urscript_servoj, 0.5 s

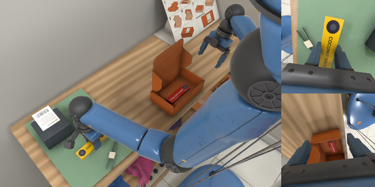R joints 19 1 104 18 -105 -103, 439 -273 141, 8 28 -96, -100 3 -7, 94. L joints 21 9 86 0 -95 -103, 466 362 85, 0 0 -100, 99 13 0, 36. Torso joints 827. Base. Camera 27 491 890, 48 -40 -78, -65 -76 -1
servoj([0.3366, 0.0239, 1.8068, 0.3056, -1.8365, -1.8046]) # right
rq_move(0) # right
servoj([0.3635, 0.1544, 1.5000, 0.0014, -1.6504, -1.8050]) # left
rq_move(157) # left
set_torso([0.827])
set_base([0.000, 0.000, 0.0000])

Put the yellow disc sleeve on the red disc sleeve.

servoj([0.3427, 0.0184, 1.8144, 0.3083, -1.8367, -1.8103]) # right
servoj([0.2920, 0.0170, 1.6940, 0.0008, -1.7094, -1.7511]) # left
rq_move(167) # left
